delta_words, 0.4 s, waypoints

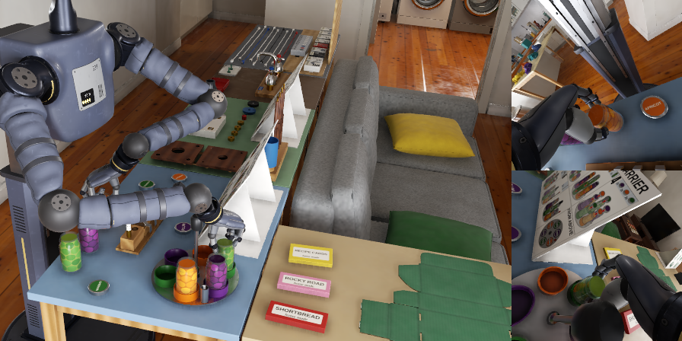R -22 936 1306, 2 100 2, 74 -2 67, 44, tips 15 17 124, 23 75 125, 6 76 125, -10 42 56, -22 42 51. L -390 946 1507, 0 100 0, 100 0 1, 47, tips 15 -17 125, 24 -78 126, 6 -79 125, -10 -41 66, -21 -39 59. Base. Camera 1034, 3 48 88, 100 -7 0

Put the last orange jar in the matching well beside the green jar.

R up 1 close 15t501515498i499492499m500492498r500500500l501500500 L right 0 close 17t501484497i499510499m500509499r500500495l501499496 B500500500
